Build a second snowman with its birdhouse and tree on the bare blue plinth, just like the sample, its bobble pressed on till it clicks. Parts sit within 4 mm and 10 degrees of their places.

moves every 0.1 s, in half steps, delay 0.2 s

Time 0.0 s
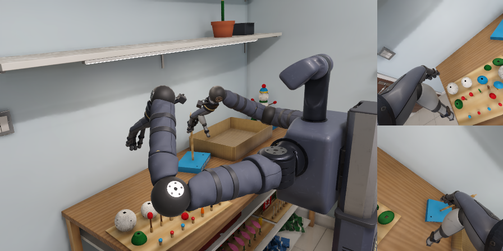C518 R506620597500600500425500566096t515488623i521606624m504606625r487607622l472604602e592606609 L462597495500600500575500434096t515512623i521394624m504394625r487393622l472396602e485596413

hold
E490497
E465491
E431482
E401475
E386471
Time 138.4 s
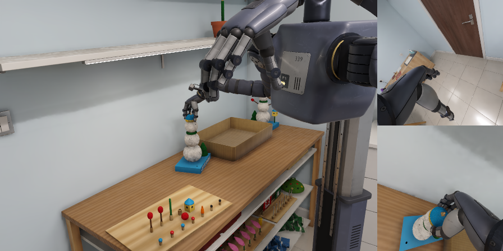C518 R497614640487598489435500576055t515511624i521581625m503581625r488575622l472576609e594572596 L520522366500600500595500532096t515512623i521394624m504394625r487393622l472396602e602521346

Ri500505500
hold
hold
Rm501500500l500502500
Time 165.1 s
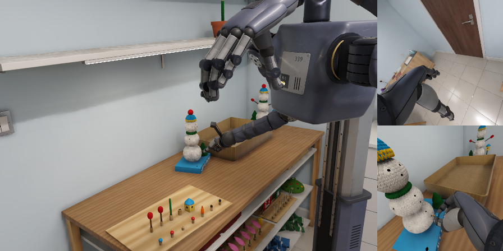C518 R515658634430566528536499593003t516534624i516559625m507544564r490543557l478542552e604590568 L520522366500600500595500533096t515512623i521394624m504394625r487393622l472396602e602521346

R492504502t500502499i500498499m500500503r500499503l500499502
R491504505m500499503r500499503l500499503
R490502503m500499503
R494502502t500506499i501494499
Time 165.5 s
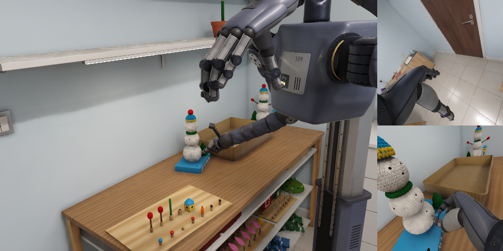C518 R514658634431565531539497592003t516533624i516559625m507544568r490541561l479540554e602592567 L520522366500600500595500532096t515512623i521394624m504394625r487393622l472396602e602521346

Rt500509498i501492498m500501499r499501498l500501499
R500500500i501491497m500500497l501501498
Rt500506499i501493498r500500497l501501498
Rt500503499i501496499m500500498r500500498l500500498
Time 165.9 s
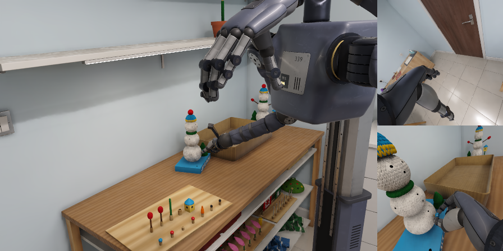C518 R513659634431565531539497592002t516535624i516559626m507544569r490541561l478540555e601592567 L520522366500600500595500532096t515512623i521394624m504394625r487393622l472396602e602521346

R496502501t500503499i500497499m500501500r500500499l500500499
R492502502t500502499i500498499m500500501r500500501l500499501
R490504503m500500503r500500503l501499502
R490504503t500501500i500499500m500500502r500500502l500500502
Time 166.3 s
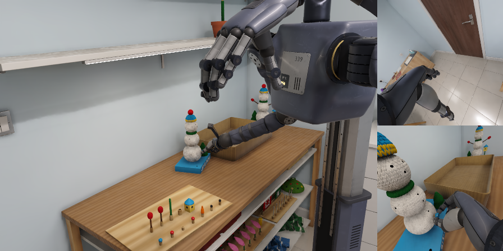C518 R513659635431565531539497592003t515534624i516559625m507544567r490541559l478541553e601592567 L520522366500600500595500532096t515512623i521394624m504394625r487393622l472396602e602521346

R492502502i500499500m500500499r500500499l500501499
Rt500499500i500501500l500500498
Rt500498500i500502500l500500499
Rt500496500i500503500r500500499
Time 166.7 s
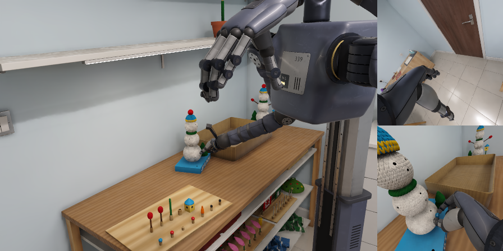C518 R511659635431565531539497592004t515533625i516560626m507544568r490541560l478541554e599593567 L520522366500600500595500532096t515512623i521394624m504394625r487393622l472396602e602521346

Rt500495500i499504500
Ri499504500m500500502r500500502l500500502
Rm499501503r500499504l501499504
Rm499501504r500499504
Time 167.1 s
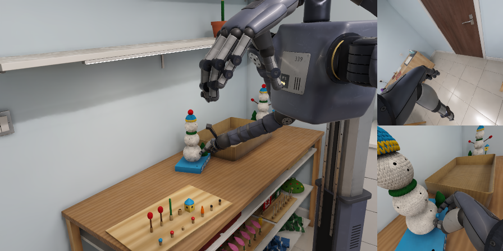C518 R511659635431565531539497592010t515529625i515564626m507544568r490541559l478540554e599593567 L520522366500600500595500532096t515512623i521394624m504394625r487393622l472396602e602521346

Rm500500502r500500504l501499503
R504498499t500498500i500502500m500500502r500500502l500500502
R520484490500498500500m500500502r500500502
R534470474499496496500t500498500
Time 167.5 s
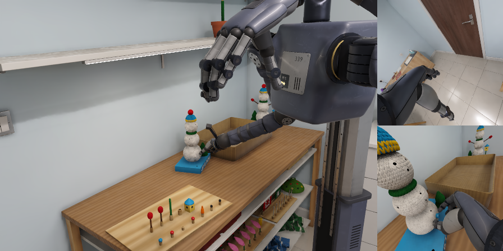C518 R511659635431565531539497592013t515528624i515566626m506544571r490540564l479539559e599593567 L520522366500600500595500533096t515512623i521394624m504394625r487393622l472396602e602521346

R522466446499488488500m500500502
R498468419501480481500e539474506
R484472405499476475500m500499501
R479474402499474473500e517476524
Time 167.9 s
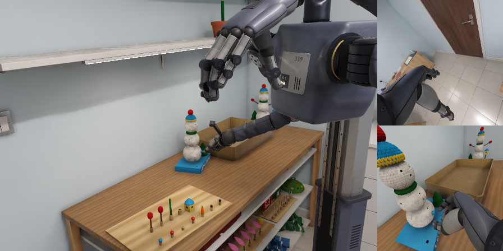C518 R516654627433570526533496594016t515526624i515568626m506544574r490540566l478539559e607589566 L520522366500600500595500532096t515512623i521394624m504394625r487393622l472396602e602521346

R478482398501474473500e504484524
R478490396501476475500e493498512
R478498396501478475500e483512498
R477502394503478474500e476520490
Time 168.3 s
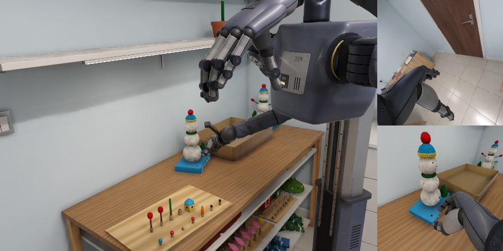C518 R512649604445582516514490599015t515525624i515568626m506543574r490540566l478539559e611585570 L520522366500600500595500533096t515512623i521394624m504394625r487393622l472396602e602521346

R477504394503480474500e471526485
R477506394501480475500e463528487
R478506396501480475500e456528491
R478506396503480474500e450530483
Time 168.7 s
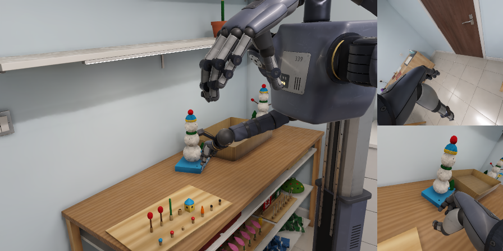C518 R508650582459591510497487599015t515525624i515568626m506543574r490540566l478539559e606589568 L520522366500600500595500533096t515512623i521394624m504394625r487393622l472396602e602521346

R479506396503480474500e448534469
R479508394503480474500e444536464
R479508394501480475500e434532471
R477508394501482475500e426528471
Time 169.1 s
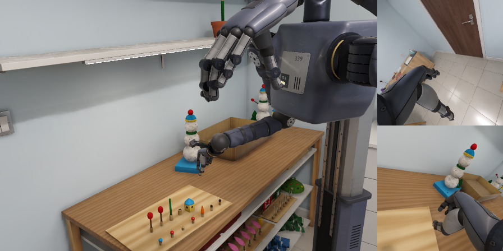C518 R504652559476597508480487597015t515525624i515568626m506543574r490540566l478539559e596596564 L520522366500600500595500532096t515512623i521394624m504394625r487393622l472396602e602521346

R478510396503482474500e428528458
R478516396503480474500
R479522396501480475500
R479528396501480475500
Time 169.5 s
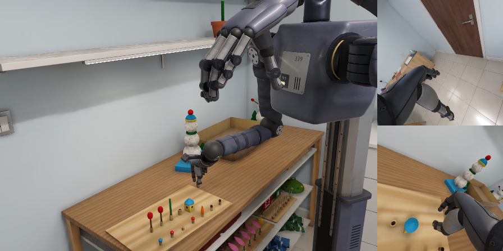C518 R500654536493599508464490593015t515525624i515568626m506543574r490540566l478539559e581602556 L520522366500600500595500533096t515512623i521394624m504394625r487393622l472396602e602521346

R480534398503480474500
R480538406502482477500
R486540427501486481500
R491536453501490487500e465498464
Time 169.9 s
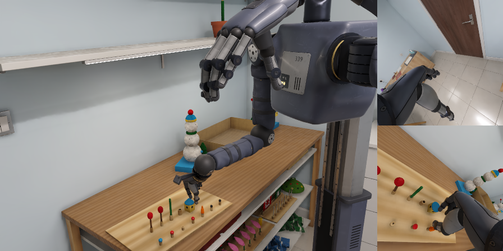C518 R496661514511599511450496586015t515525624i515568626m506543574r490540566l478539559e568606540 L520522366500600500595500533096t515512623i521394624m504394625r487393622l472396602e602521346

R496522478
hold
R502500499
hold
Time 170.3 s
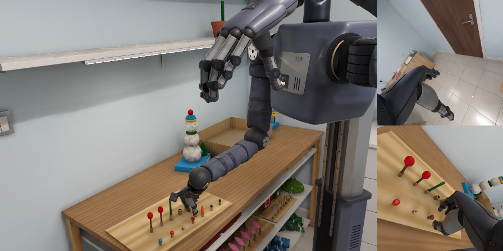C518 R495667505518598513444499583015t515525624i515568626m506543574r490540566l478539559e560606531 L520522366500600500595500533096t515512623i521394624m504394625r487393622l472396602e602521346

R500500500
hold
hold
hold
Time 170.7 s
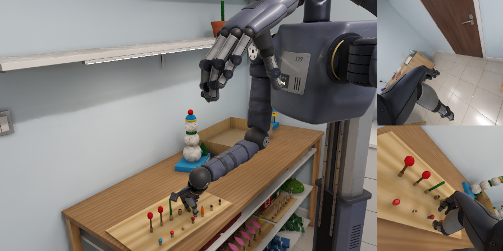C518 R495667505518598512444500583015t515525624i515568626m506543574r490540566l478539559e561606531 L520522366500600500595500532096t515512623i521394624m504394625r487393622l472396602e602521346

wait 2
R502516501499500498500
R502530501t500505500i500494500
R502532501
R502526501t500505500i501493500
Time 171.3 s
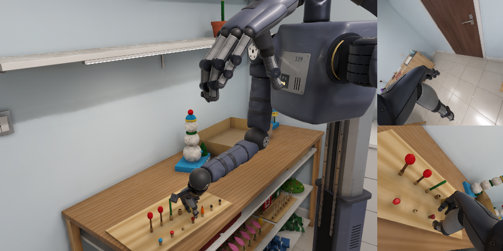C518 R495669505519597512444500583015t515526624i515568626m506543574r490540566l478539559e561606531 L520522366500600500595500532096t515512623i521394624m504394625r487393622l472396602e602521346

R502516499t500504500
Rt500502500
R500500500t501505499i501494498m500500499
Rt501509497i501490496m500500497r500500497l501500497
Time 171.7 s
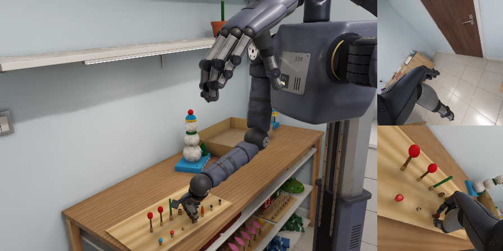C518 R496674505519598512444500583005t515532624i516560626m506543574r490540566l478539559e560606530 L520522366500600500595500532096t515512623i521394624m504394625r487393622l472396602e602521346

Ri501490497
Rm500500497r500500497
Rt501510497i502489497m500500497r500500497l500500498
Rt500510497m500500497l500500498
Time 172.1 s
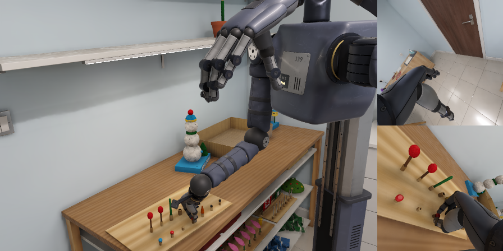C518 R496674505518598512444500583002t515534624i516558625m506543572r490540563l479539557e560606530 L520522366500600500595500532096t515512623i521394624m504394625r487393622l472396602e602521346

R500496500t500508498i501491497m500500497r500500497l500501498
R500480500t500506499i501493498m500500497r500500497l501501498
R502462506t500505499i501494498m500500497r500501498l500501498
R506456528500504506500t501504499i501495499m500501498
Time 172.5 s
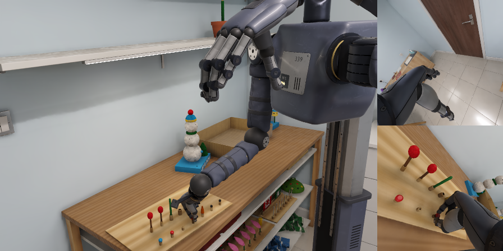C518 R495673505518598512444500583002t515533624i516558625m507544568r490540560l479540554e560606530 L520522366500600500595500532096t515512623i521394624m504394625r487393622l472396602e602521346

R509456554501508512500t500503499i500497499m500501500r499502500
R513458577500512516500t500502499m500500502r499501502l500500501e538500564
R517458591501512518500i500498499m500499503l500499502e544494575
R518460597500514521500t500501500m500499503r500499503l500499503e550490575
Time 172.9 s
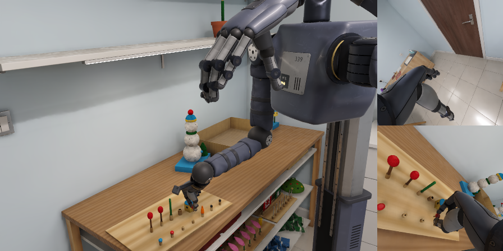C518 R496663513513598512448497585004t515532624i516558626m507544566r490542558l479541553e565606536 L520522366500600500595500532096t515512623i521394624m504394625r487393622l472396602e602521346

R516464597500514521500t501504499i501497499
R517470599501514520500t501507498i501494498l501500500
R518474601501514520500m500501498r500501498
R518480601501514520500i501493498l501501498
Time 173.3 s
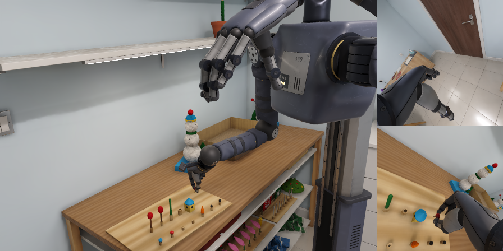C518 R500655534499599510458490590003t515532624i516558625m507543569r490541562l478540556e575604552 L520522366500600500595500532096t515512623i521394624m504394625r487393622l472396602e602521346

R518484603501514518500t500508498i501492497m500500497r500501497l500501498e547466564
R518486603499514519500m500500497r500501497l500501498e544462562
R518486601500514521500m500500497l500501498e546460556
R518486601501514520500t501508498i501492498r500501498l500501498
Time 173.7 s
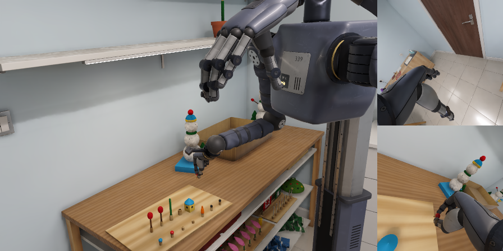C518 R503651556486598511469485594003t515533624i516557625m507544566r490542559l479541553e586598565 L520522366500600500595500532096t515512623i521394624m504394625r487393622l472396602e602521346

R518484603501514520500t501509498m500501498r500501498
R518484601501514520500
R518484601501514520500t501507498i501492497e539458535
R518486601501514520500t501505499i501494498m500500501e534458532
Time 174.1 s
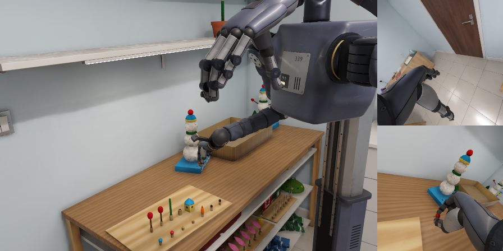C518 R506648578472595513482481596003t515533624i516558626m507545563r490543556l478542551e596590576 L520522366500600500595500532096t515512623i521394624m504394625r487393622l472396602e602521346

R518488603501514520500t501503499i501496498m500499502r500499502l501499501e534462524
R518492603500514521500t501502499i501497499m500499503r500499503l501499503e530468517
R518496603500514521500i500498500m500499504r500499504l501499503e524476512
R518502601501514520500t500506499i500495499e516484506
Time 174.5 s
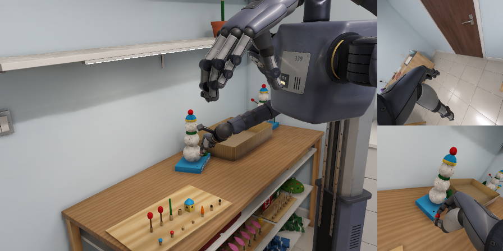C518 R509645600460590517495479598004t515532624i516558625m507544565r490542557l479541552e604581582 L520522366500600500595500532096t515512623i521394624m504394625r487393622l472396602e602520346

R518510601501516518500t500508498i501492497m499500500r500500499e509492502
R517516599501516518500m500501498l500500499e501500498
R514520589501514518500t501505499i501494498e495508497
R502522566502510514500i501495499m500500499e485514498
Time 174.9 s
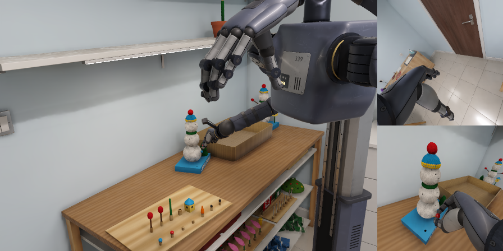C518 R513645622449583522508480598003t515533624i516557625m506544567r490542559l479541554e608577584 L520522366500600500595500532096t515512623i521394624m504394625r487393622l472396602e602521346

R488520541t501506499i501494499e477518498
R488512518501502502500e481512499
R495504504t500504499i500495499m500500501
Rt500503499i500496499m500500502r500500501l500500501
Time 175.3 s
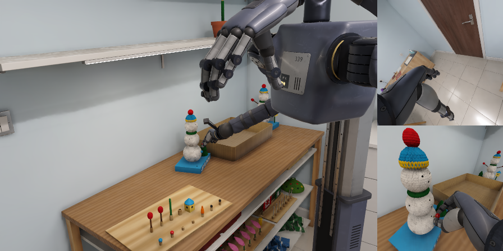C518 R512650635444579525515480597003t515533624i516558626m507544566r490542559l479541553e605579584 L520522366500600500595500532096t515512623i521394624m504394625r487393622l472396602e602521346

Rt500502499i500497499m500499503r500499502l500500502
Ri500498499r500499503l500499502
Rt500502500m500500503r500499503l501499502
Rl501499502
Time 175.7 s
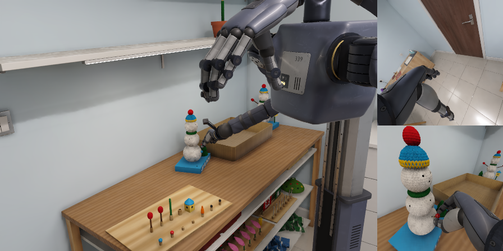C518 R512650635444579526516480597004t515532624i516558626m507544568r490541560l478540555e604580584 L520522366500600500595500532096t515512623i521394624m504394625r487393622l472396602e602521346

Rt500502500m500500502r500500502
Rm500500502l500500502
Rt500501499
R500502500i500499500r500500501
